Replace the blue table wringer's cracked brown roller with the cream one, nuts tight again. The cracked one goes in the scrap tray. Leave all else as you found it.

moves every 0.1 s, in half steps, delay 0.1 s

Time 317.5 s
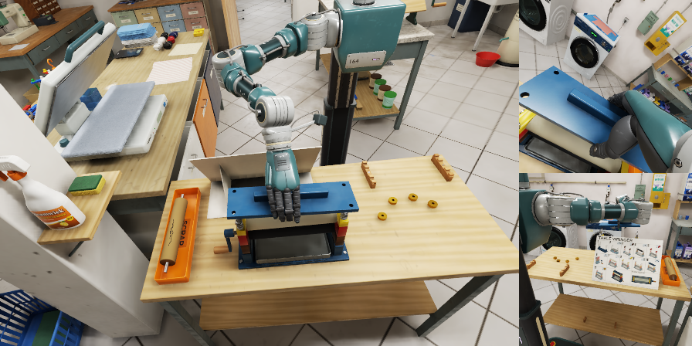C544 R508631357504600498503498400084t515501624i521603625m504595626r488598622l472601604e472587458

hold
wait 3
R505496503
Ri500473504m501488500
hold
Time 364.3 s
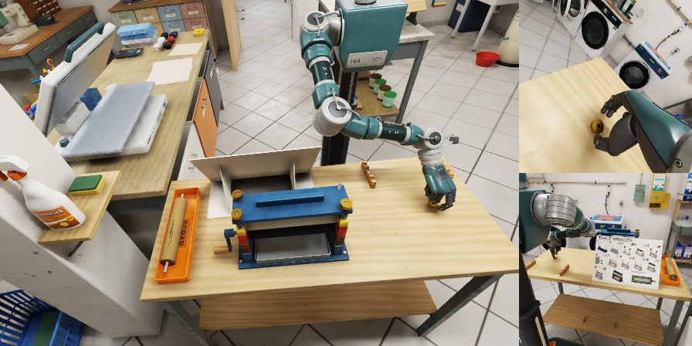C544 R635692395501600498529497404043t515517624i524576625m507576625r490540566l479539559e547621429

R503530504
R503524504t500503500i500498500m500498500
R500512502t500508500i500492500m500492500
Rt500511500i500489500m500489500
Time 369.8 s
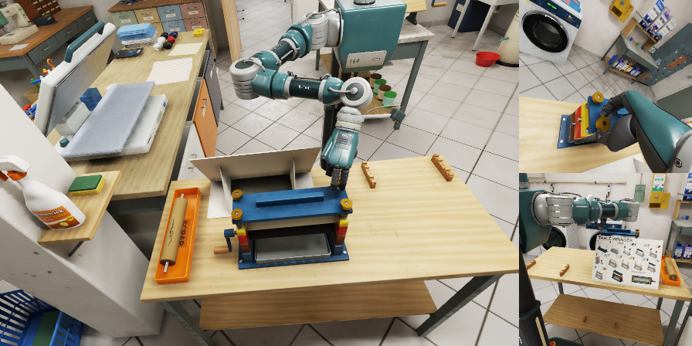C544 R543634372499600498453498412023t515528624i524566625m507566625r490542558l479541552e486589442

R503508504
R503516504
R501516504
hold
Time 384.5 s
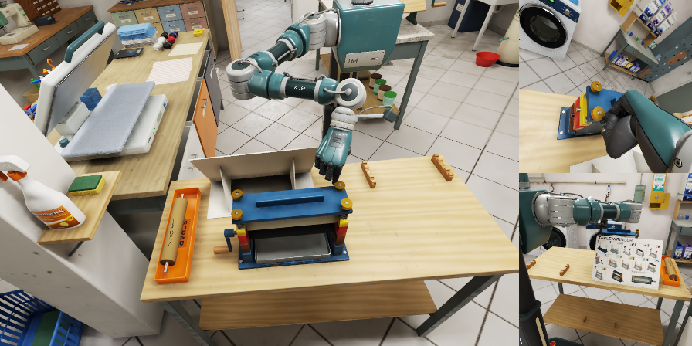C544 R541637378499600500451500413000t521544580i516555626m506543574r490540566l478539560e484590444

R518444478i501492498
R486462442i500499500
R469482408i500502501e521490482
R468498390e531494473
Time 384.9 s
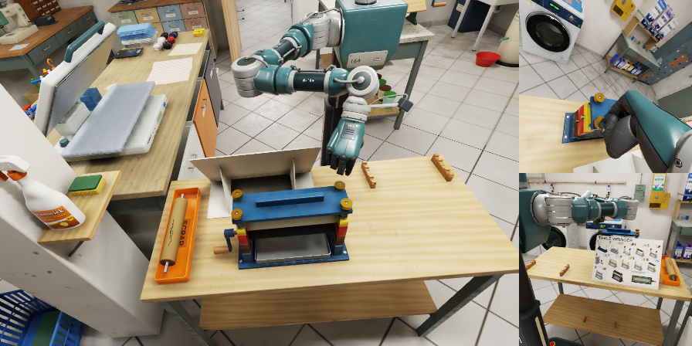C544 R546628373500600500453500412000t521544580i518545623m506543574r490540566l478539560e488587441

R474504395e535498472
R487514425e530506477
R493526457e518512488
R499538484
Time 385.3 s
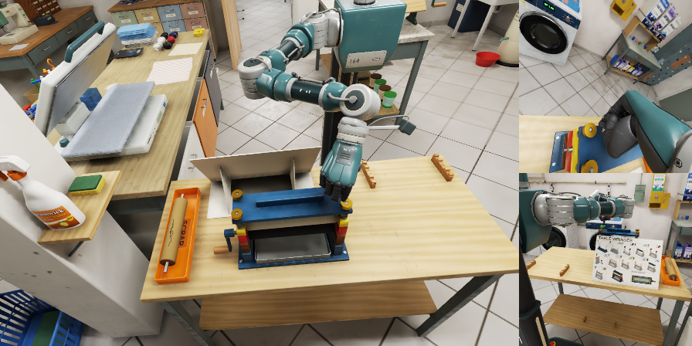C544 R539629353501600501453501412000t521544580i518547624m506543574r490540566l478539560e494586436

R499540496
R502530502
hold
hold
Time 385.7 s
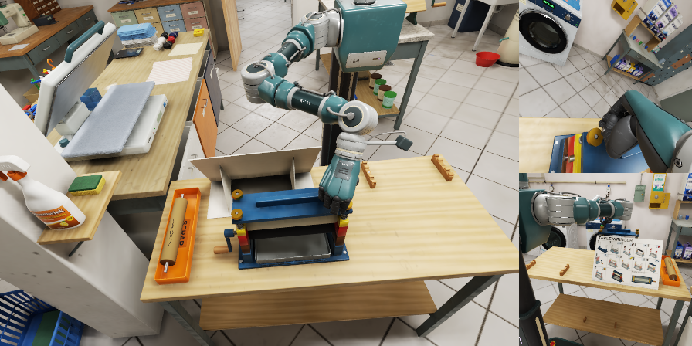C544 R538636350500600500453500412000t521544580i518547624m506543574r490540566l478539560e495590435

R503498504
hold
R506496507
R516494517
R516494527
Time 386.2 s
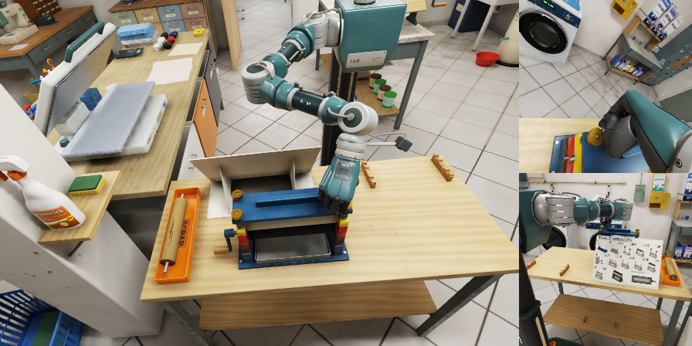C544 R539636351500600500453500412000t521544580i518547624m506543574r490540566l478539560e495590435

R501496535
R494500542
R506500548
R527500539i500494498
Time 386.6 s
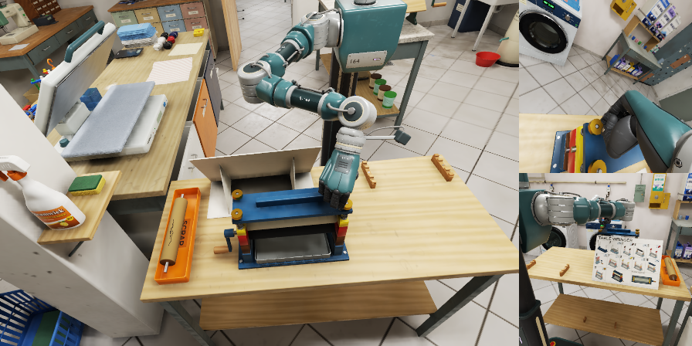C544 R539636356500600500453500412000t521544580i517553626m506543574r490540566l478539560e491590438

R545500521i500493498
R549500498i501494498e528496478
R542500477
R519500465i500501500
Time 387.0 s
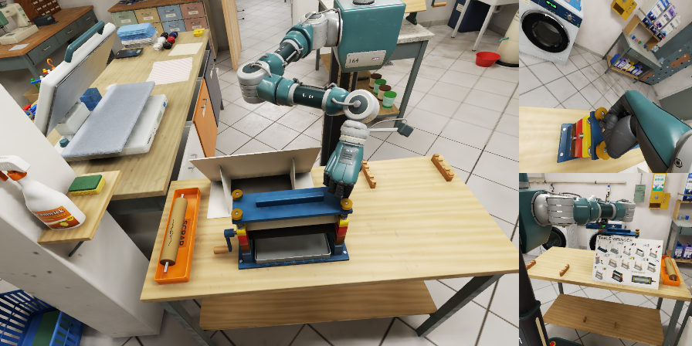C544 R545636361500600500453500412000t521544580i518545624m506543574r490540566l478539560e493590437

R497500464i499503501
R478498472
R464498485
R456498505i499505502
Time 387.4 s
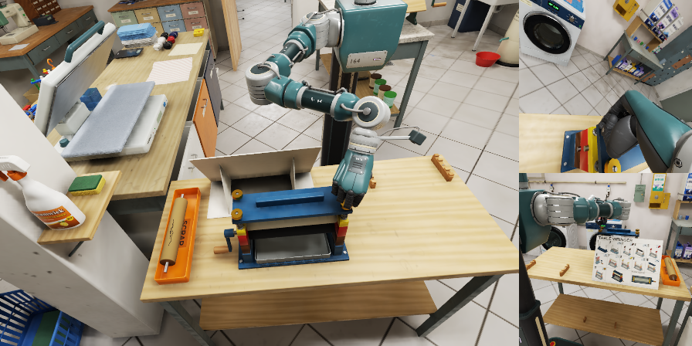C544 R547636354501600500454501411000t521544580i518544623m506543574r490540566l478539560e497590434

R456498525
R470502545i500501500
R500502551
R529500541i501496499
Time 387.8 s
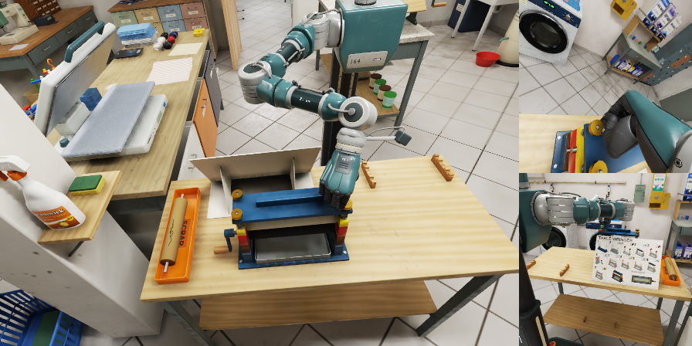C544 R539636356500600500453500412000t521544580i516553626m506543574r490540566l478539560e491590438

R545500519e514498489
R544500497i500501500e525496481
R538500478e534496475
R519500465i499501501
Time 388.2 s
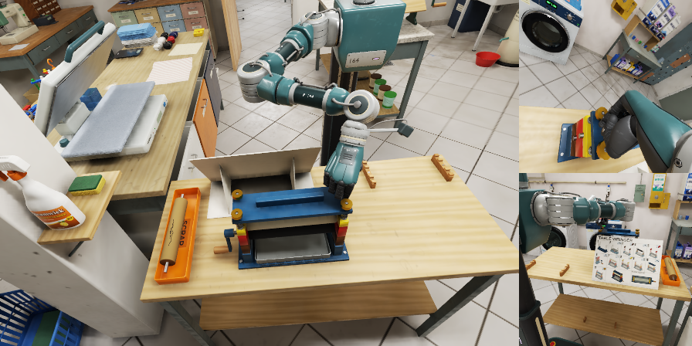C544 R545636361500600500453500412000t521544580i518546624m506543574r490540566l478539560e493590437

R498500462i499503501
R477498470i499502501
R462498485
R456498505i499503501
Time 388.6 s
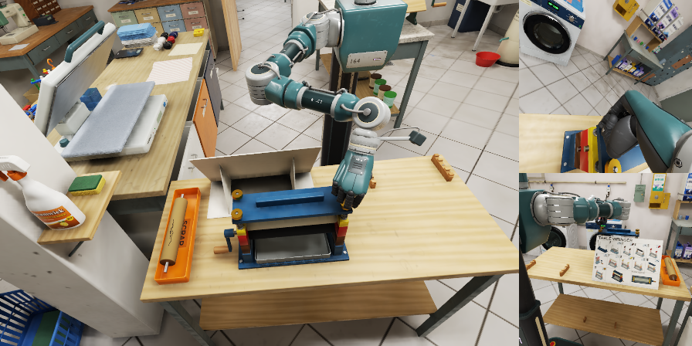C544 R547636353500600500453501411000t521544580i518545623m506543574r490540566l478539560e497590434

R459500527i499503501
R477500546
R504500550i500497499
R529500539
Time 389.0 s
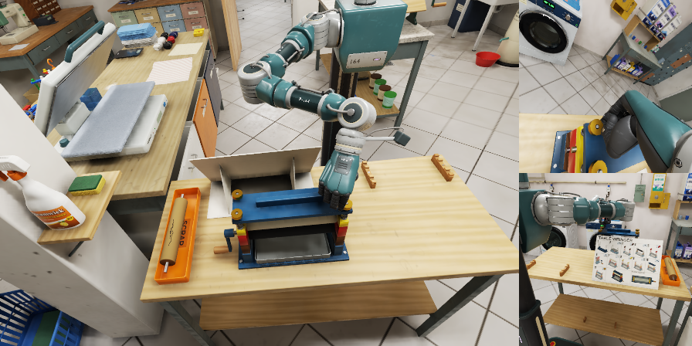C544 R539636355500600500453500412000t521544580i516553626m506543574r490540566l478539560e491590438

R543500520i500496499e514498489
R547500498e525496481
R545500478i500498499
R523500465
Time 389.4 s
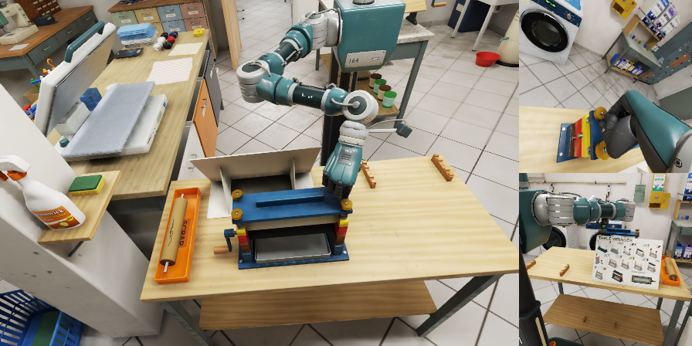C544 R543636362500600500453500412000t521544580i517547624m506543574r490540566l478539560e493590437

R498498462i500501501
R476498472
R463498487i500501501
R458498505i499503501
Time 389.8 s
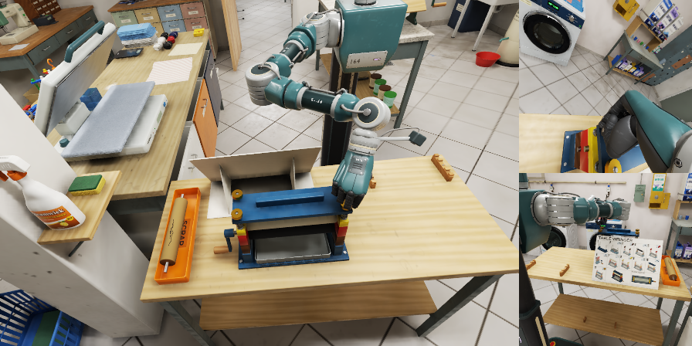C544 R547636354500600501453501412000t521544580i518545624m506543574r490540566l478539560e497590434

R459500527i499503501
R474502544
R502500551i500497499
R529500539i500496499e500498500
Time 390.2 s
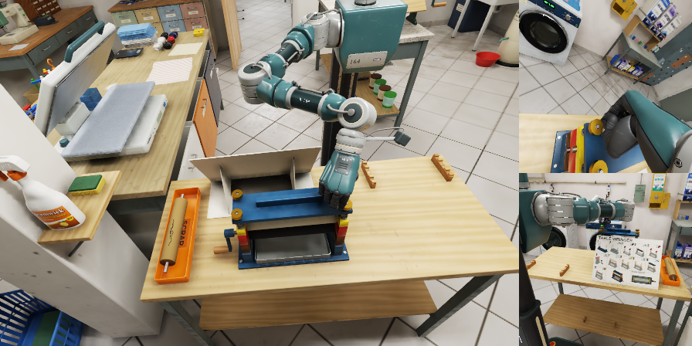C544 R539636355500600500453500412000t521544580i516553626m506543574r490540566l478539560e491590438

R545500519i500496499e514496489
R547500498i501495499
R542500477
R521500463
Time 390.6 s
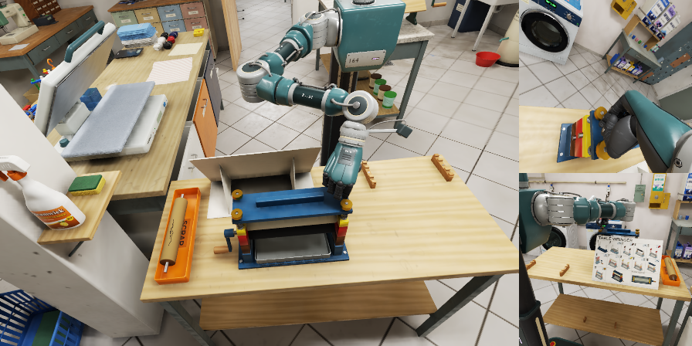C544 R544636361500600500453500412000t521544580i517546624m506543574r490540566l478539560e493590437

R498500462i500501500
R478498472
R463498487
R458498506i499506502
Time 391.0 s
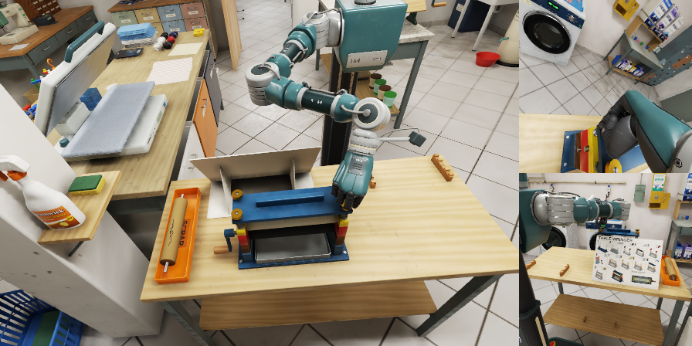C544 R547637353500600501454501411000t521543580i518543623m506543574r490540566l478539560e497590434

R459498527i499506502
R473500546i499502501
R499502553e480498514
R527500541
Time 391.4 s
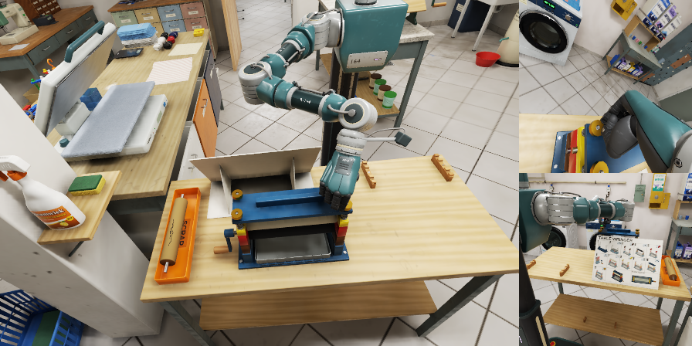C544 R539636356500600500453500412000t521544580i517553626m506543574r490540566l478539560e491590438

R545500519i500498499
R546500496
R544502474i500498499
R523500463
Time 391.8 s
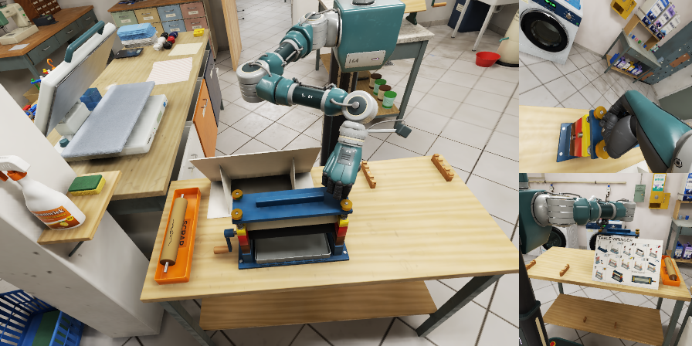C544 R544636361500600500453500412000t521544580i517547624m506543574r490540566l478539560e492590437

R498500460i499501501
R477498470i500499500
R463498487
R460498494i500502501
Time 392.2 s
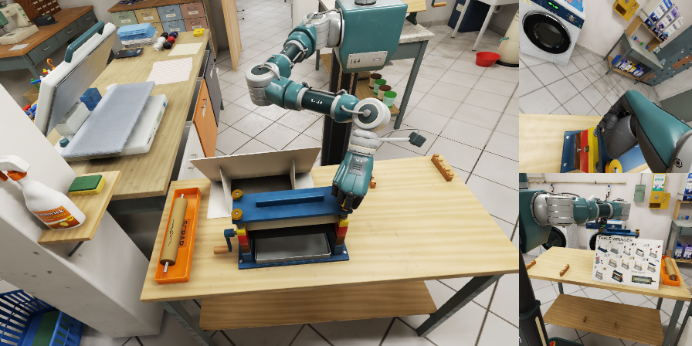C544 R546637353500600500453501412000t521544580i518545624m506543574r490540566l478539560e497590434

R457496490i499503501
R466496493i499502501
hold
hold
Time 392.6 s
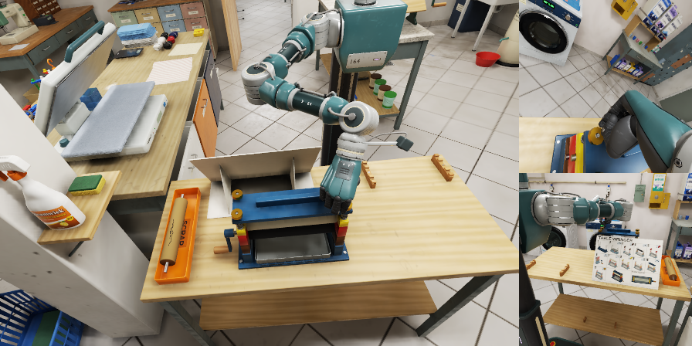C544 R538636351501600500453500412000t521544580i517547624m506543574r490540566l478539560e494590436

R508500500
Ri500501500
hold
hold
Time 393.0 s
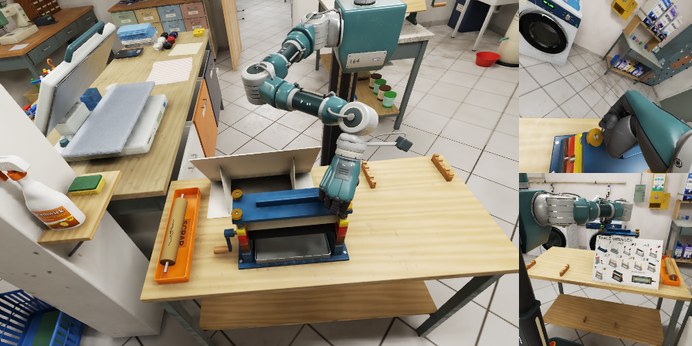C544 R539636350500600500453500412000t521544580i517547624m506543574r490540566l478539560e495590435

Ri500502501
Ri500502501
hold
R501498504
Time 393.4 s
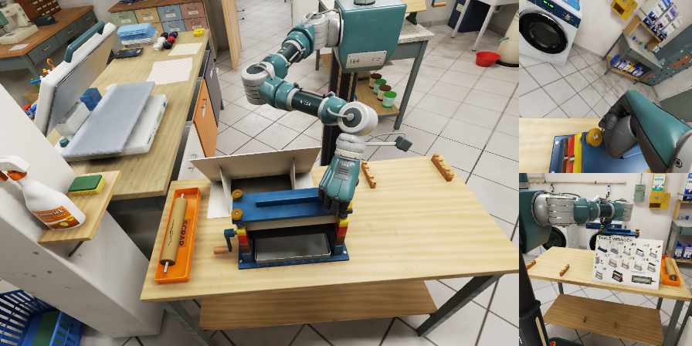C544 R539636350500600500453500412000t521544580i518547624m506543574r490540566l478539560e495590435

hold
hold
R513500512
R519502521e500498500
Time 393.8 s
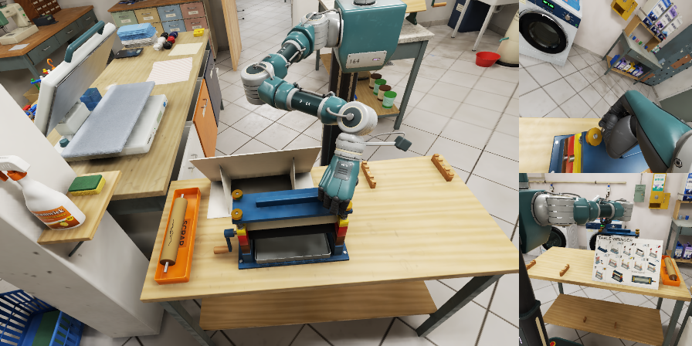C544 R538636351500600500453500412000t521544580i518548624m506543574r490540566l478539560e494590436

R510502531e488494509
R496500538
R499500545i500496499
R516500546i500495498
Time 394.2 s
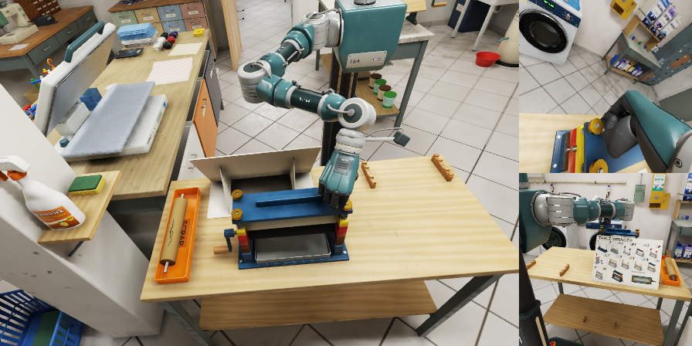C544 R539637356500600500453500412000t521544580i517553626m506543574r490540566l478539560e492589437

R535498532i500494498
R547498511i501493498
R546498486i501491497
R536500468i501496498
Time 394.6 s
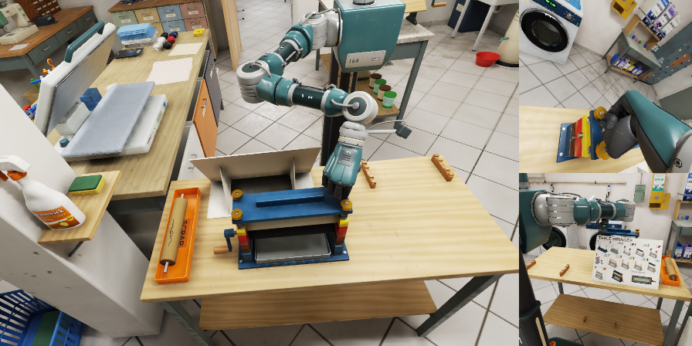C544 R544637361500600500453500412000t521544580i518546624m506543574r490540566l478539560e492590438

R508500462i500501500
R487498466i499505502
R469496480
R460498494
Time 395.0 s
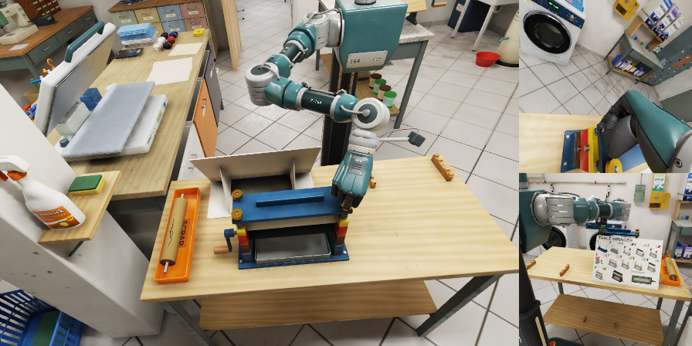C544 R546637354500600501454501411000t521544580i518543623m506543574r490540566l478539560e497591434

R456498515
R458500535i499504501
R482502551e473498520
R512500549i500497499e487494509
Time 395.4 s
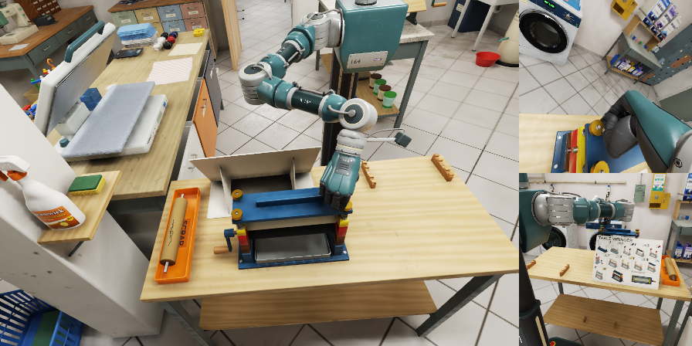C544 R539637356500600500453500412000t521544580i516552626m506543574r490540566l478539560e492591437

R539498531i500499500
R547500509
R540502487i500501500
R529500472
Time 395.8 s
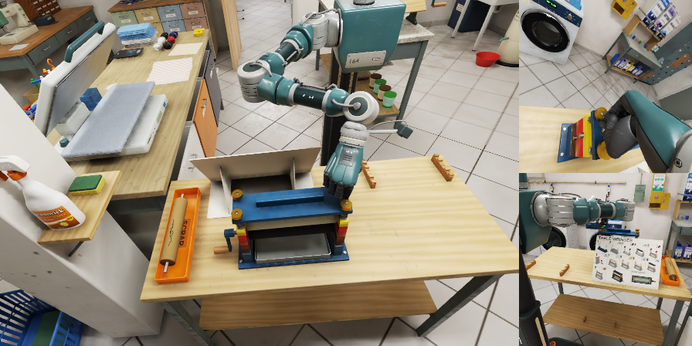C544 R543637361500600500453500412000t521544580i517546624m506543574r490540566l478539560e492590438

R506500462i500501500
R486498464i499504502
R469498478
R458498494
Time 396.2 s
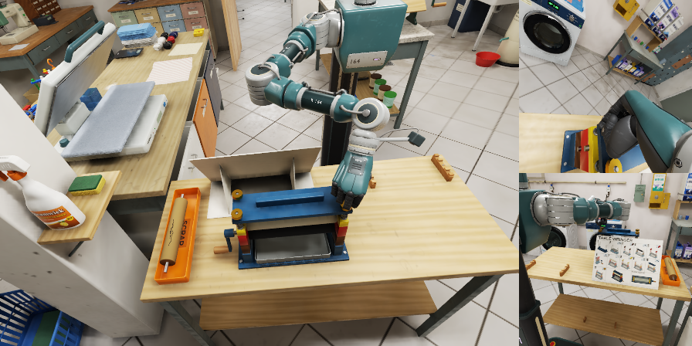C544 R546637354500600500454501411000t521544580i518544623m506543574r490540566l478539560e497590434

R454498516
R453498532i499507503
R448498537i499505502
R445494531i499499500
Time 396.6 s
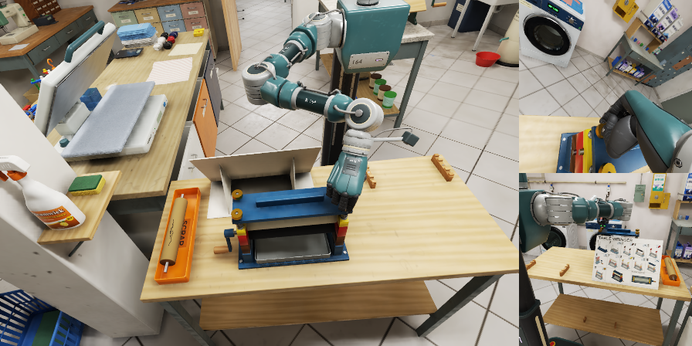C544 R543636354501600499454500411000t521544580i517557627m506543574r490540566l478539560e493590436

R463468520i500493498
R482448502i500495499e493470504
R467454489e488474509
R430474486i500499500e472486524
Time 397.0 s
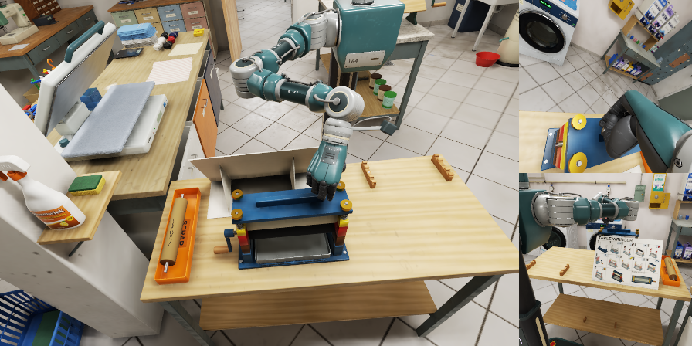C544 R532630358501600500453500412000t521544580i517548625m506543574r490540566l478539560e487588441

R387490489e456496542
R367494489
R365496487
R370498484
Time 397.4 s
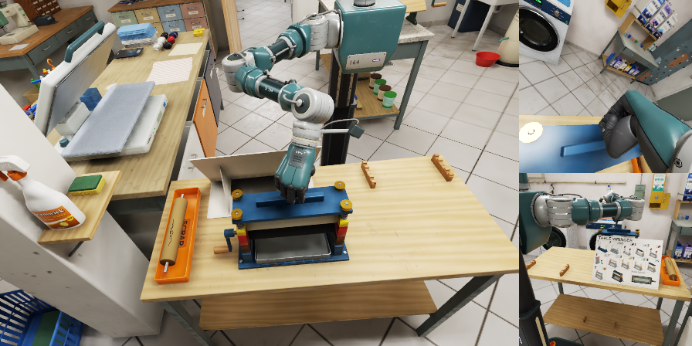C544 R510628354501600500453500412000t521544580i517547624m506543574r490540566l478539560e481586447

R372500484
R370500486e484498520
R375498487e489492515
R387502489
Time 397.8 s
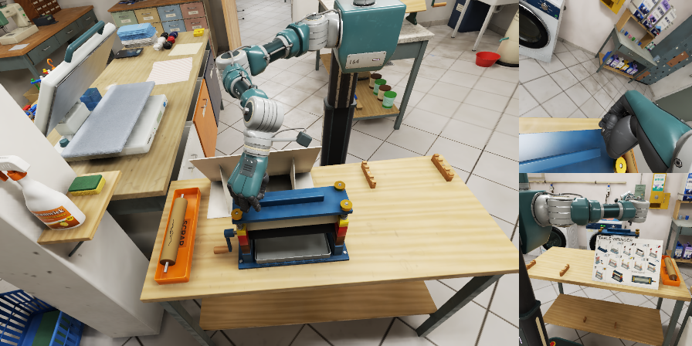C544 R484628350501600500453501412000t521544580i517547624m506543574r490540566l478539560e476586453

R419514492
R454524495
R484536499
R496540503
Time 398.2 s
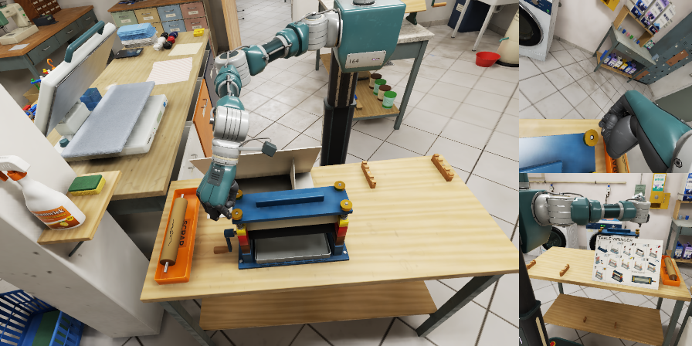C544 R469632349501600500453500412000t521544580i517547624m506543574r490540566l478539560e475586454

R503526504
R503510504
hold
hold
hold
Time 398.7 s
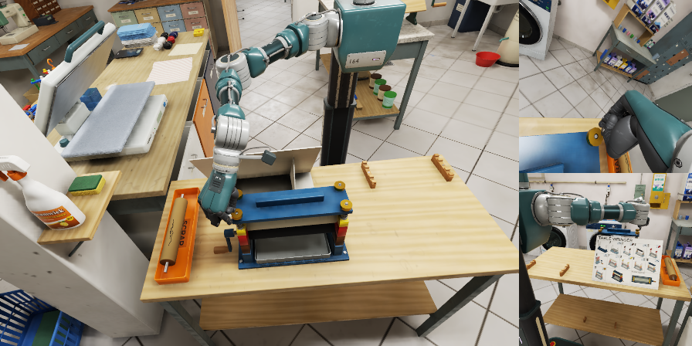C544 R468636349500600500453500412000t521544580i517547624m506543574r490540566l478539560e475589454

hold
R504496501
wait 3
R515496513
R523494522
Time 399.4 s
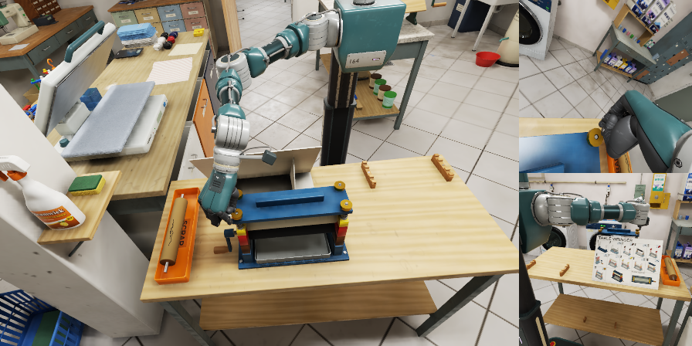C544 R468636348500600500453500412000t521544580i517547624m506543574r490540566l478539560e475589454

R511496532
R496498540
R498500547
R516500546
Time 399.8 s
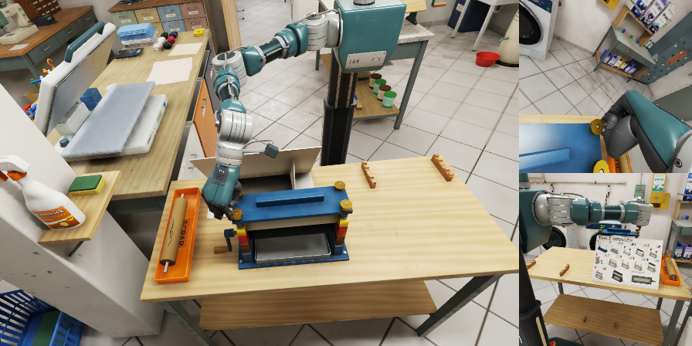C544 R469635354500600499453499412000t521544580i516554626m506543574r490540566l478539560e472588459

R537500531
R549500510i501493498
R546500486i501495498
R532500469i500499499
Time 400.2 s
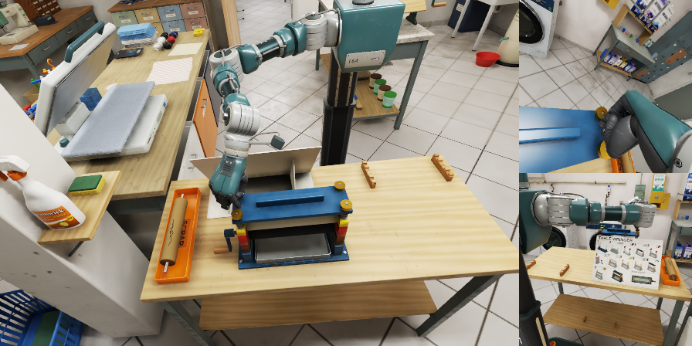C544 R475636359500600499453500412000t521544580i517546624m506543574r490540566l478539560e469589464

R508500462i500502501
R487498466i500501501e521494465
R471498479
R462498495i499502501
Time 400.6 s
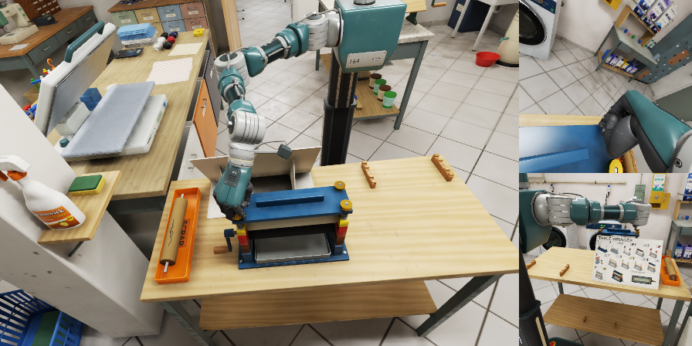C544 R476636351501600500453500412000t521544580i518545624m506543574r490540566l478539560e474589457

R461498518i499503501
R465498538i499504501
R484500550
R510500549i500497499
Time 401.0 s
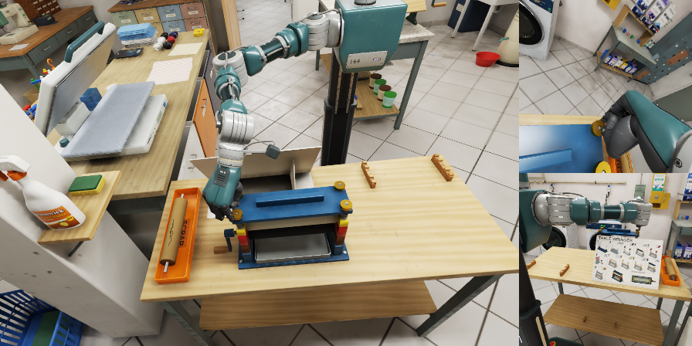C544 R470636354500600500453500412000t521544580i516555627m506543574r490540566l478539560e472588459

R538498533i501495499
R549500510i501495499
R544500487
R536500468i501495498
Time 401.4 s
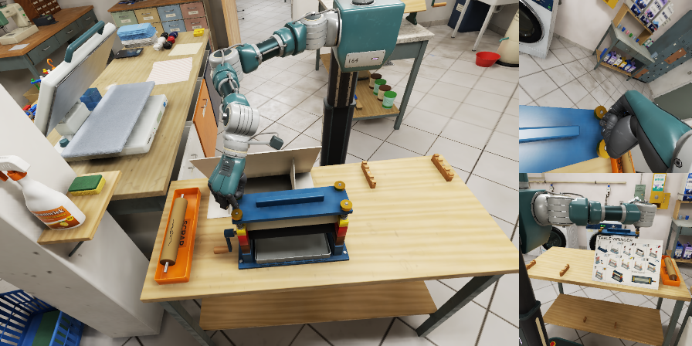C544 R474636360500600500452500412000t521544580i517548625m506543574r490540566l478539560e469588464

R512498459
R490500463i500501500
R471498479i499503501
R463498497
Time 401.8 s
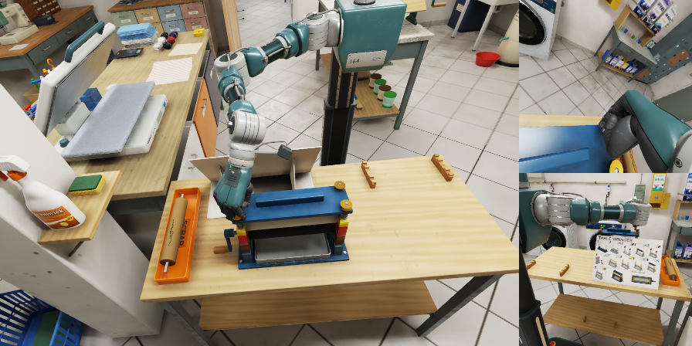C544 R476636351501600500453500412000t521544580i518545623m506543574r490540566l478539560e474589456

R461496518i499504502
R465498538i499503501
R486500550i500499500
R512502549
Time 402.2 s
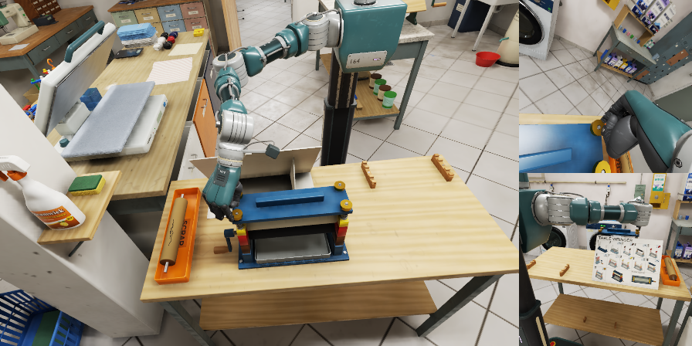C544 R470636352500600500453500411000t521544580i516555627m506543574r490540566l478539560e472589459

R537498531i501494498e491494514
R547498509i501494498
R546498484
R536500468i500498500
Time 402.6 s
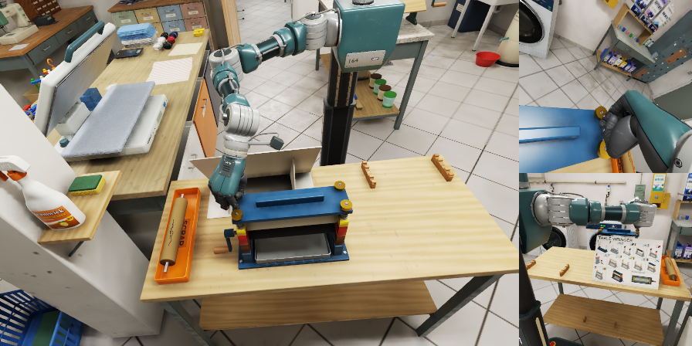C544 R473636360500600500453500412000t521544580i517549625m506543574r490540566l478539560e469588464

R510500461i500499500
R486498464i500499500
R469498480i500501500
R462498495
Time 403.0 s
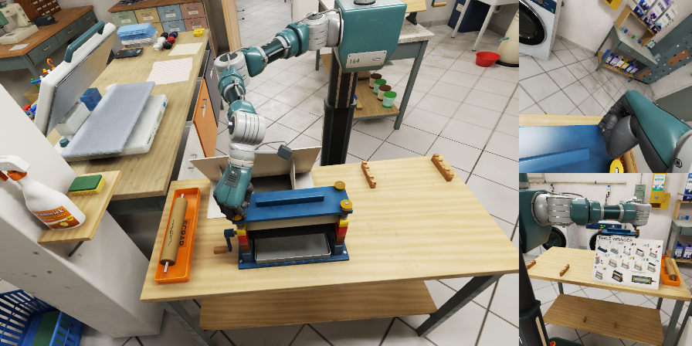C544 R477636351501600500454500411000t521544580i518544623m506543574r490540566l478539560e474589457

R461498518i500502501
R465500538i499502501
R484500552i499501500
R509502553i500496499
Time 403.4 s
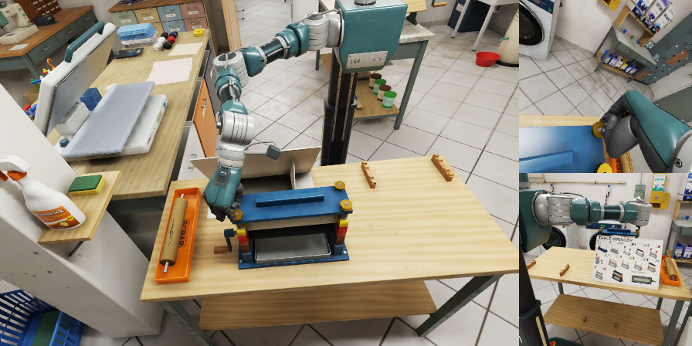C544 R470636353500600499453500412000t521544580i516554626m506543574r490540566l478539560e472589458

R536498535
R549498510i501496499
R544500485
R534500468i500498499
